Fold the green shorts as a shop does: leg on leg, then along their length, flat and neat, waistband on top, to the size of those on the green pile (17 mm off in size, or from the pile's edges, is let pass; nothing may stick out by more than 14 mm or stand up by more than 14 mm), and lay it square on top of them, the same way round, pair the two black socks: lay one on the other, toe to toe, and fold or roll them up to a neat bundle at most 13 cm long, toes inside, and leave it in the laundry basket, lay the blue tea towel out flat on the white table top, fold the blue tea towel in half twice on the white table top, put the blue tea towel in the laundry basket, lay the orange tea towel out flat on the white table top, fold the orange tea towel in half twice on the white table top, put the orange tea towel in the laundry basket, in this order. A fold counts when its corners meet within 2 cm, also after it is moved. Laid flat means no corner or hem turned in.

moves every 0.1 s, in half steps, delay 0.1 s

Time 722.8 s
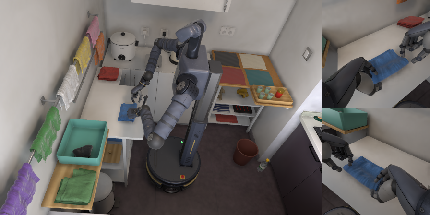C547 R478828571512592462401506485012t515528624i515566625m506543574r490540566l478539559e516756668 L476830538514592538597494478013t515473624i515433625m507457574r490460566l479461559e511765436

R508506492 L510506509
L503502503
R500500500
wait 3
R500502500 L498500499
R498502499
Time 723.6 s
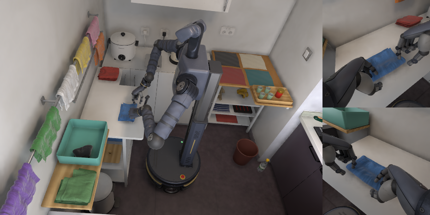C547 R479829569512592462401507485012t515528624i515566625m506543574r490540566l478539559e516759666 L478831539514592538597494478013t515473624i515433625m507457574r490460566l479461559e511768438

L498500499
hold
hold
hold
R502502501 L500504500
R502506501 L502506501
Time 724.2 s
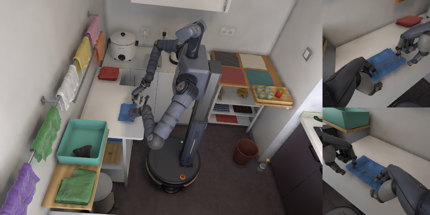C547 R479830569512592462401506485012t515528624i515566625m506543574r490540566l478539559e516759666 L478831539514592538597494478013t515473624i515433625m507457574r490460566l479461559e511767438

R502510501 L502510501
R502512501 L502512501
R500512500 L502512499
R500512500 L502512499
R502510501 L500510500
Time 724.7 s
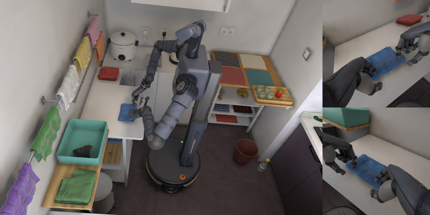C547 R479833569512592462401506485012t515528624i515566625m506543574r490540566l478539559e516760666 L478834539514592538597494478013t515473624i515433625m507457574r490460566l479461559e512769438

R502510501 L499508502
R500508500 L500508500498500499500
R500506500 L500508500
R498506499 L498504499
R496506499 L496504499
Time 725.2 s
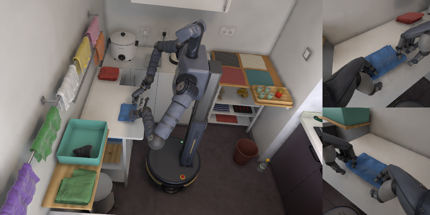C547 R479835569512592462401507485012t515528624i515566625m506543574r490540566l478539559e517762665 L478836539515592537597493478013t515473624i515433625m507457574r490460566l479461559e512770439

R494504500 L494502500
R491502502 L491502502
R491502502 L492500500
R492500500 L492500500
hold
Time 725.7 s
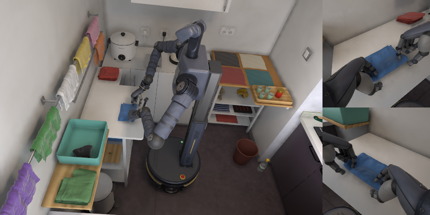C547 R477836569512592462401507485012t515528624i515566625m506543574r490540566l478539559e516762665 L476837539515592537597493478013t515473624i515433625m507457574r490460566l479461559e511770440

hold
hold
R498504499 L500502500502500501500
R496506501 L500504500
R494506500 L498504499
R494506500 L498504499
